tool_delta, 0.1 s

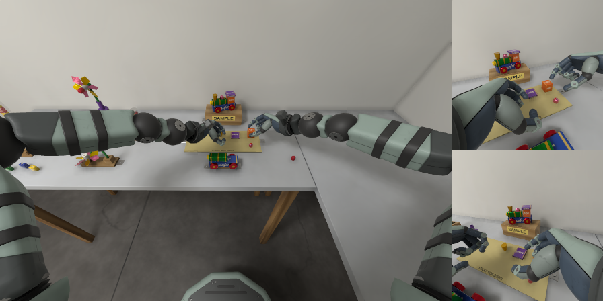R 89 383 459, -79 61 0, -1 0 100, 24, tips 12 14 104, 12 65 105, 5 37 62, -8 34 55. L -2 393 427, 73 68 0, 1 0 -100, 14, tips 14 -20 91, 14 -58 92, 5 -37 62, -8 -34 56. Base. Head 0 47. Camera 474, 0 73 68, 100 0 0

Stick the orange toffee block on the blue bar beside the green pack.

R472536480499503500501t500501500i500499500m500500500r500500500 L516479527500484500500t500500500i500500500m500500499r500500500 B500500500
